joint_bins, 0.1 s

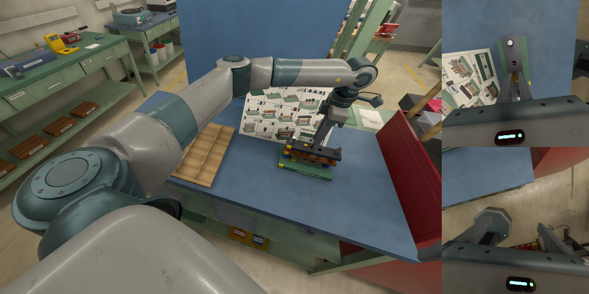R joints 68 54 -49 133 -84 115 -104, 439 -284 233, 0 0 -100, 0 -100 0, 128. L joints 86 19 -84 75 -94 93 -12, 703 82 163, 0 0 -100, -93 -38 0, 15. Torso joints 734. Base. Head 42 48. Camera 115 51 637, 49 45 -75, 67 -74 0

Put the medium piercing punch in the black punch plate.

128 128 128 128 128 128 128 255 127 128 128 128 128 127 128 0 128 128 128 128 128 128
